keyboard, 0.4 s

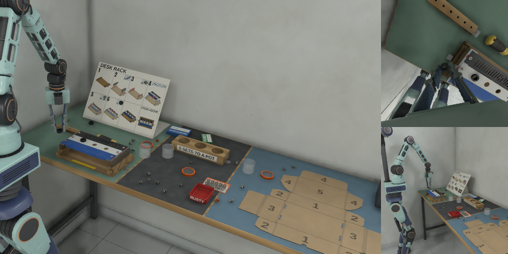R -500 853 1580, 0 100 0, 93 0 38, 24. Base. Camera 962, 4 45 89, 100 -9 0

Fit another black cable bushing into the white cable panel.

> d62 s25 e1 x24
